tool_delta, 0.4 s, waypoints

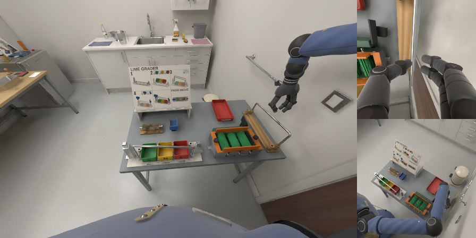R 629 513 548, 22 97 -11, 97 -21 12, 21, tips 0 -22 177, 15 21 178, -15 21 178. Base. Head 6 48. Camera 745, 0 74 67, 100 1 0

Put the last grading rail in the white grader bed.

R513486565499501501501t500500500i500500500m500501500 B500500500 E500500
